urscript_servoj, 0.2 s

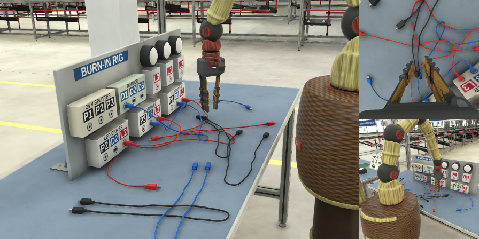R joints 31 18 34 101 -1 24 37, 462 -258 89, 2 -2 -100, 92 39 1, 30. Torso joints 276. Camera 572 1162 558, 1 -94 -35, -100 1 -4
servoj([0.5376, 0.3226, 0.5969, 1.7706, -0.0193, 0.4207, 0.6453])
rq_move(197)
set_torso([0.276])

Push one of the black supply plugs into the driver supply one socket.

servoj([0.5283, 0.3633, 0.6194, 1.7547, -0.0022, 0.3816, 0.6662])
